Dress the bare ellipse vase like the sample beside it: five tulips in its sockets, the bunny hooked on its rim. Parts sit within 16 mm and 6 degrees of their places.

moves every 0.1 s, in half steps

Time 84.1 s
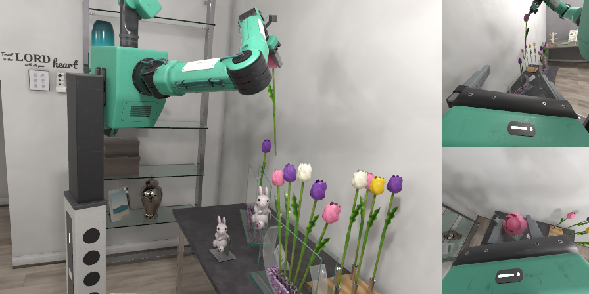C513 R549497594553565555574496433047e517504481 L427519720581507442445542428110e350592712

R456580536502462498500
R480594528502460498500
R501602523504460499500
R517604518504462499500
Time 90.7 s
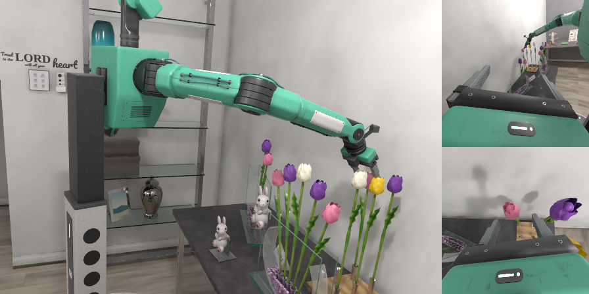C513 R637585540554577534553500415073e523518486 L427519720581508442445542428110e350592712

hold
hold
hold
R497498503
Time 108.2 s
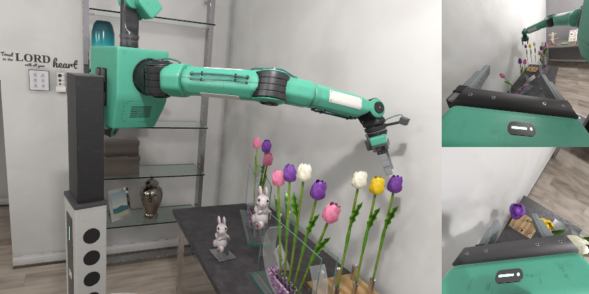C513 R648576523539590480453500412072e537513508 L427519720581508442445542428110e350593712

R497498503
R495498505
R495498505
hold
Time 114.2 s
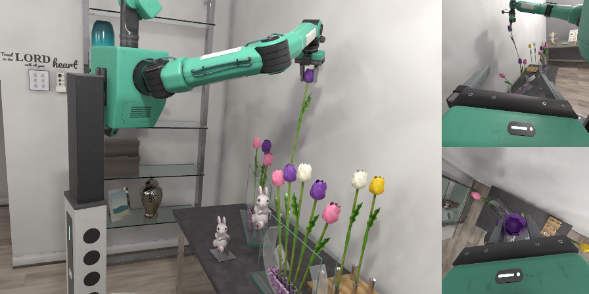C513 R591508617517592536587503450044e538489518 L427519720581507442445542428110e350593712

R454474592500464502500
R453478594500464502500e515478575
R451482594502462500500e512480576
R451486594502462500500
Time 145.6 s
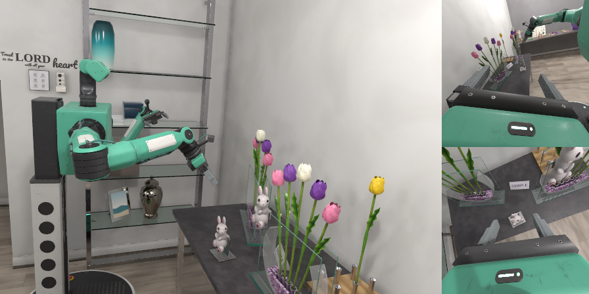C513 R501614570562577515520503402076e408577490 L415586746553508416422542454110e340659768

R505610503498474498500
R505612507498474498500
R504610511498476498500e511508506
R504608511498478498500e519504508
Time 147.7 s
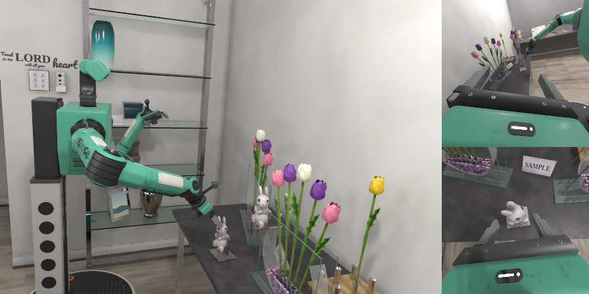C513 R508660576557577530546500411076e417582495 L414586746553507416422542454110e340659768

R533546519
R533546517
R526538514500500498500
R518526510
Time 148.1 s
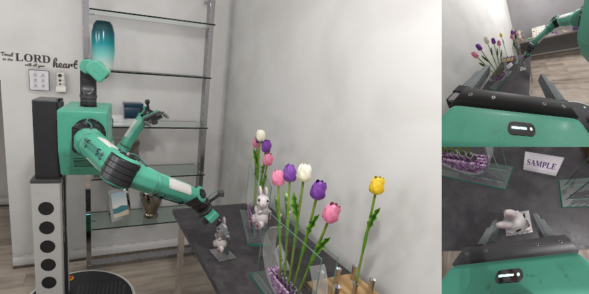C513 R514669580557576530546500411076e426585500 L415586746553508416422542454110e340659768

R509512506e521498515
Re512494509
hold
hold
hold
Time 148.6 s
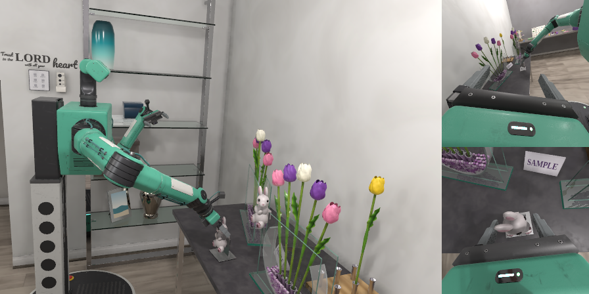C513 R515670580557576530546500411076e428585502 L415586746553507416422542454110e340659768

hold
R498498500500500500464
hold
hold
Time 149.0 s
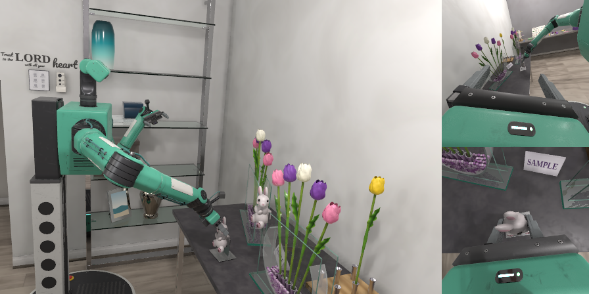C513 R515670580557576530546500411048e428585502 L415586746553507416422542454110e340659768

R500498500
hold
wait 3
R498474500
R498448502
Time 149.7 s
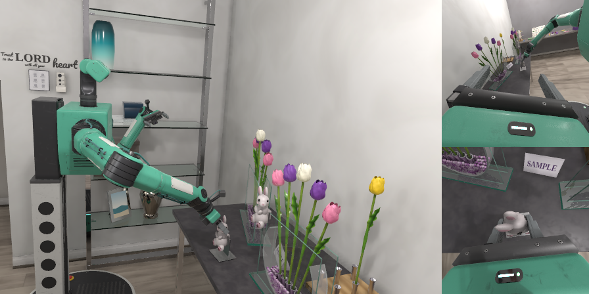C513 R515667580557576530546500411048e428584502 L415586746553508416422542454110e340659768

R497420505
R497404514500502500500
R499402535500504500500
R500406559502506500500e526470520
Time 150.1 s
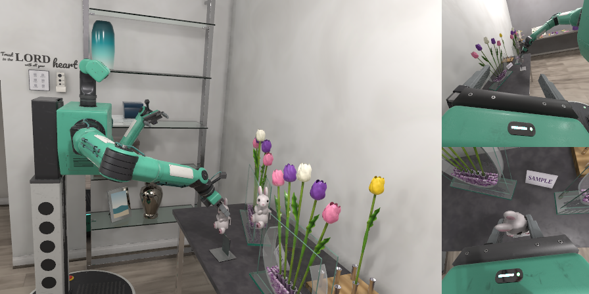C513 R515648585558576529544500410048e425580500 L414586746553507416422542454110e340659768

R501412574500508500500e539466529
R499416580500510500500e550468541
R498424585500510500500e555468549
R502428588500512500500
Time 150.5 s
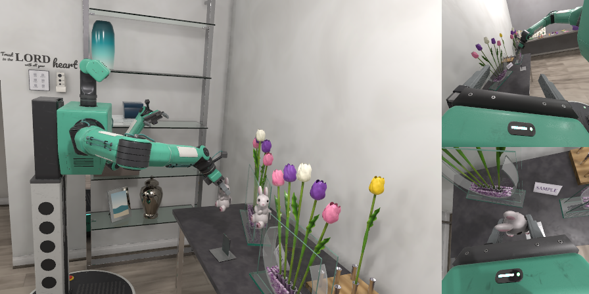C513 R515631602560577524538500407048e435572508 L415586746553508416422542454110e340659768

R505434591500512500500
R508438596500512502500
R508444598500512500500e565462587
R509448600500512500500e562458595
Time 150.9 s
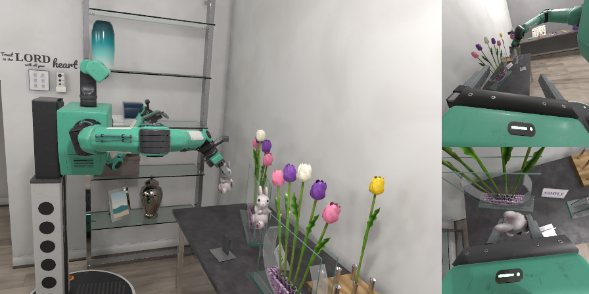C513 R516619623561577518529500404048e448565523 L415586746553508416422542454110e340659768

R511452601500512500500
R511454601500514500500
R513458603500514500500
R515460603500512500500e539472613
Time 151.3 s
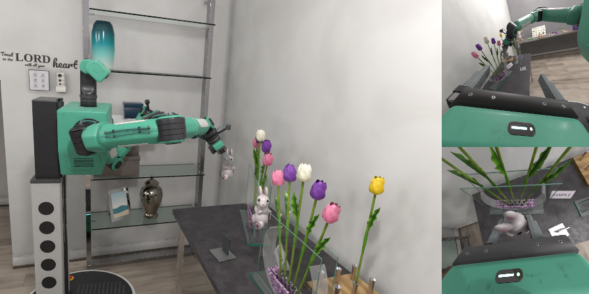C513 R519610645562578512519499402048e459558545 L415586747553507416422542454110e340659768

R515462603502512500500e533474615
R515464601500512500500e526480618
R517468602500510500500e520488619
R521470603500510500500e513492621
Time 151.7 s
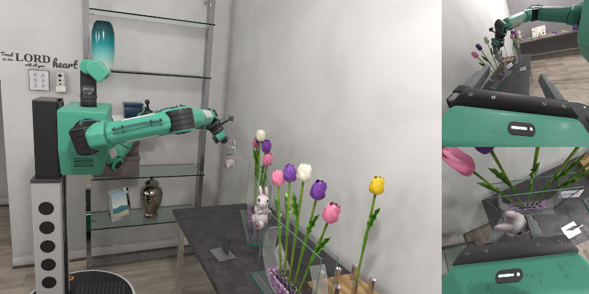C513 R523604667562578506511499401048e464553570 L415586747553507416422542454110e340659768

R528478600502510498500e509500622
R535490595502508498500
R545510575500506498500
R551526550500504500500
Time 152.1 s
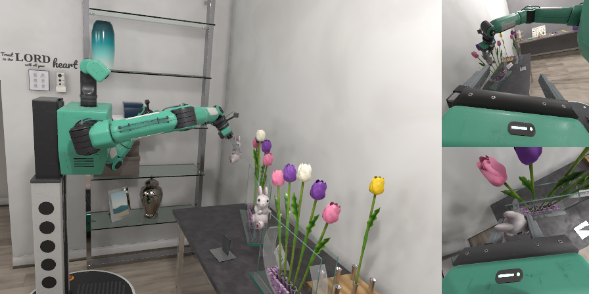C513 R531604686562578503505499400048e464555594 L415586747553507416422542454110e340659768

R544534522
R536530502
R520518492
R505504495500500498500
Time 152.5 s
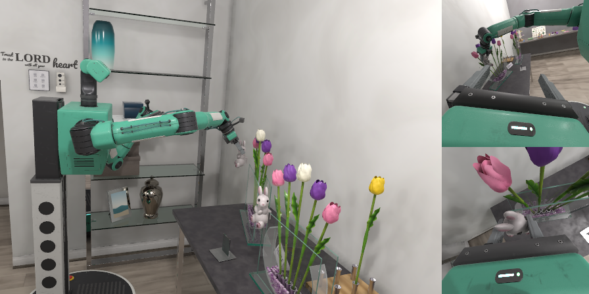C513 R537609688562579503505500400048e465560601 L415586747553507416422542454110e340659768

hold
R497498497
hold
hold
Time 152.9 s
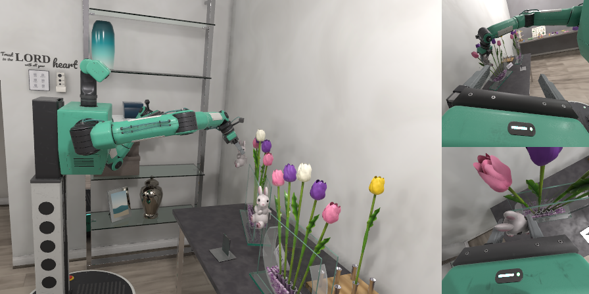C513 R537609688562578503504500400048e465561601 L415586747553507416422542454110e340659768

R497498493
R497498493
hold
hold
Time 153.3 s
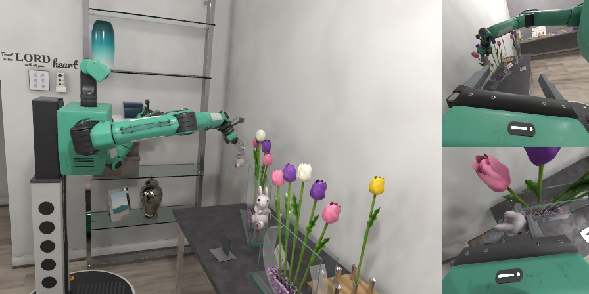C513 R537609688562578503505500400048e465561601 L415586747553507416422542454110e340659768

R515500497
R531502496
R533502497
R527500498
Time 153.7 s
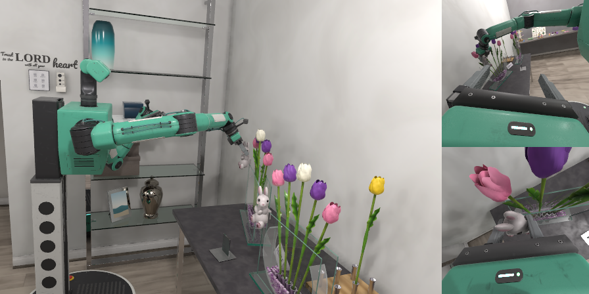C513 R543610688562579502504500400048e465563603 L415586747553507416422541454110e340659768

R513504497
R500512498
R497522497
R495530497
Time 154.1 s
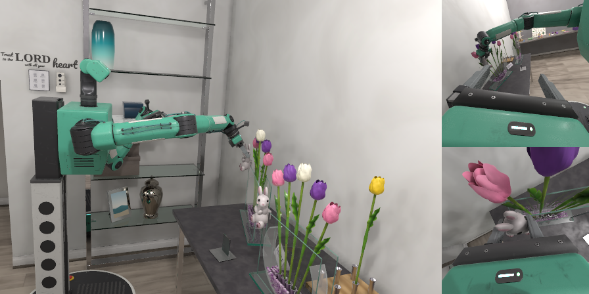C513 R544614688562578503505500400048e465565604 L414586747553507416422542454110e340659768

R495530497
R495524497
R495512497
R497502497
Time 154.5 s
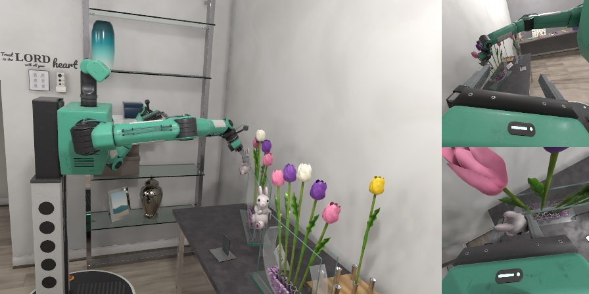C513 R544619688562578503505500400048e465567604 L415586747553507416422542454110e340659768

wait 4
R496496499
hold
hold
hold
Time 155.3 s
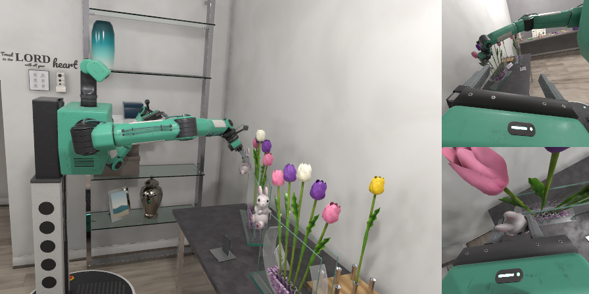C513 R544619688562578503504500400048e465567604 L415586747553507416422542454110e340659768

R497498497500500500528
hold
hold
R498498498
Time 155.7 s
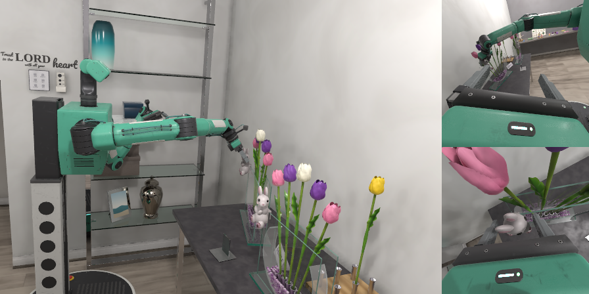C513 R544619688562578502504500400076e465567604 L415586747553507416422542454110e340659768

hold
R498498498
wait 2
R482476496
R464454496
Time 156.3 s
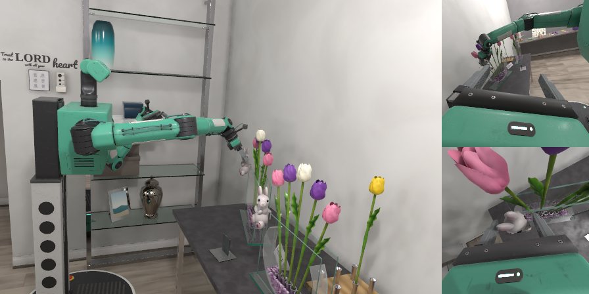C513 R542616688562578502504500400076e465566604 L415586747553507416422541454110e340659768

R447432497
R438422495
R438420495
R446430495
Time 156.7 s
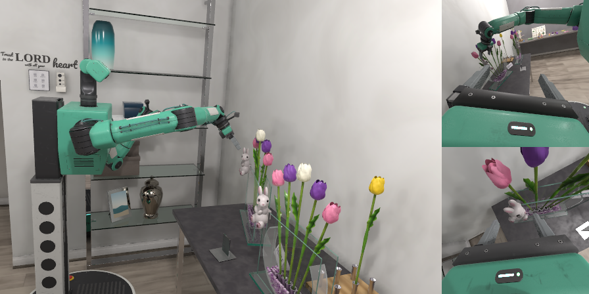C513 R529600688563578503505500400076e464556598 L414586747553507416422542454110e340659768

R456442497
R466456497e491470496
R480476498
hold
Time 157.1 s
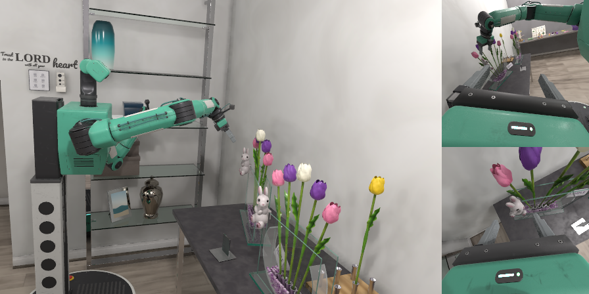C513 R523593688562578502504499400076e462549596 L414586747553507416422542454110e340659768

R498498498
hold
hold
hold
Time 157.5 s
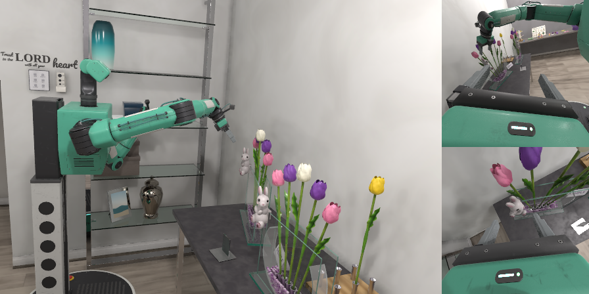C513 R524593688562578502504499400076e462549596 L415586747553507416422542454110e340659768

hold
hold
hold
hold
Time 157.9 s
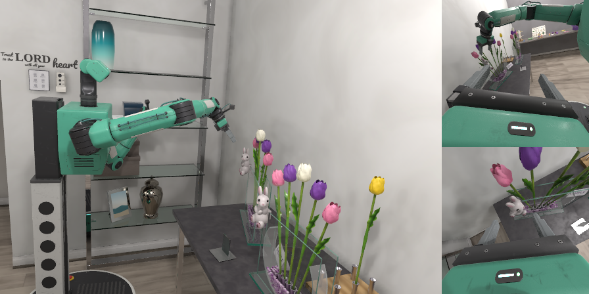C513 R524593688562578502504499400076e462549596 L415586747553507416422542454110e340659768

hold
hold
hold
hold
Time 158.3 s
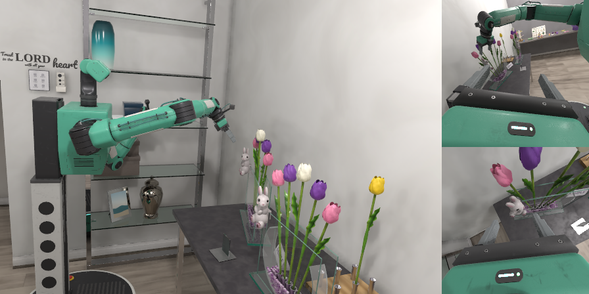C513 R524593688562578502504499400076e462549596 L415586747553507416422542454110e340659768

done
